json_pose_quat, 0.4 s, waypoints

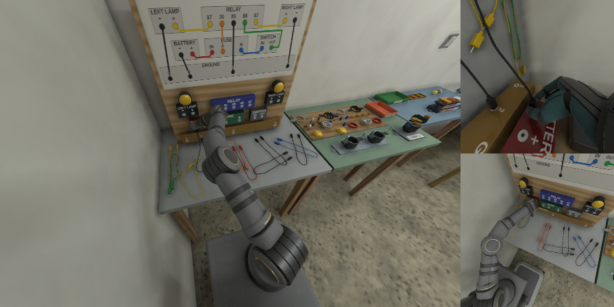R 706 142 128, 66 0 -75, 0 100 0, 3, tips 15 30 103, 15 54 106, 6 38 53. Base. Head -15 48. Camera 17 139 669, 65 -17 -74, -26 -97 0
{"arm": {"position": [0.706, 0.142, 0.128], "rotation": [0.355, -0.003, 0.935, 0.000], "gripper": 0.003, "thumb": [0.015, 0.030, 0.103], "index": [0.015, 0.054, 0.106], "middle": [0.006, 0.038, 0.053]}, "base": [0.000, 0.000, 0.000], "head": [-0.260, 0.839]}

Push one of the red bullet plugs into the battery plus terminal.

{"arm": {"position": [0.674, 0.137, 0.143], "rotation": [0.355, -0.007, 0.935, 0.001], "gripper": 0.031, "thumb": [0.013, 0.008, 0.104], "index": [0.013, 0.069, 0.105], "middle": [0.006, 0.037, 0.061]}, "head": [-0.259, 0.839]}
